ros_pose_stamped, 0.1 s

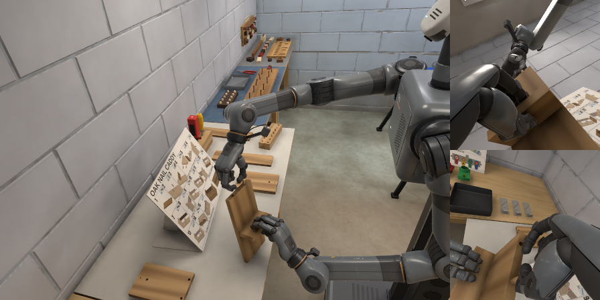R 577 237 272, -19 7 -98, 48 87 -3, 5, tips 17 31 106, 25 63 109, 6 44 74, -13 40 67. L 500 260 143, 92 -34 -17, -12 15 -98, 9, tips 17 -32 123, 25 -58 125, 6 -57 124, -13 -56 121. Base. Camera 339 898 892, 31 -77 -57, -95 -31 -8
right_pose: {position: {x: 0.5767, y: 0.2368, z: 0.2718}, orientation: {x: -0.250, y: -0.963, z: -0.012, w: 0.104}}
right_gripper: {position: 0.0052}
right_thumb: {thumb_x: 0.0169, thumb_y: 0.0314, thumb_z: 0.1059}
right_index: {index_x: 0.0254, index_y: 0.0627, index_z: 0.1087}
right_middle: {middle_x: 0.0056, middle_y: 0.0435, middle_z: 0.0744}
right_ring: {ring_x: -0.0131, ring_y: 0.0404, ring_z: 0.0668}
left_pose: {position: {x: 0.5002, y: 0.2601, z: 0.1431}, orientation: {x: -0.405, y: 0.649, z: -0.509, w: 0.394}}
left_gripper: {position: 0.0090}
left_thumb: {thumb_x: 0.0170, thumb_y: -0.0323, thumb_z: 0.1232}
left_index: {index_x: 0.0245, index_y: -0.0584, index_z: 0.1247}
left_middle: {middle_x: 0.0056, middle_y: -0.0571, middle_z: 0.1241}
left_ring: {ring_x: -0.0133, ring_y: -0.0556, ring_z: 0.1214}
base: {forward: 0.0000, left: 0.0000, turn_left: 0.000}

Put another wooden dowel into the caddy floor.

right_pose: {position: {x: 0.5749, y: 0.2373, z: 0.2535}, orientation: {x: -0.250, y: -0.963, z: -0.012, w: 0.104}}
right_gripper: {position: 0.0066}
right_thumb: {thumb_x: 0.0173, thumb_y: 0.0302, thumb_z: 0.1073}
right_index: {index_x: 0.0257, index_y: 0.0628, index_z: 0.1086}
right_middle: {middle_x: 0.0056, middle_y: 0.0438, middle_z: 0.0740}
right_ring: {ring_x: -0.0132, ring_y: 0.0406, ring_z: 0.0662}
left_pose: {position: {x: 0.5013, y: 0.2588, z: 0.1422}, orientation: {x: -0.405, y: 0.650, z: -0.509, w: 0.393}}
left_gripper: {position: 0.0000}
left_thumb: {thumb_x: 0.0246, thumb_y: -0.0793, thumb_z: 0.0943}
left_index: {index_x: 0.0215, index_y: -0.0281, index_z: 0.1083}
left_middle: {middle_x: 0.0056, middle_y: -0.0422, middle_z: 0.1161}
left_ring: {ring_x: -0.0133, ring_y: -0.0487, ring_z: 0.1184}
base: {forward: -0.0001, left: 0.0000, turn_left: 0.000}
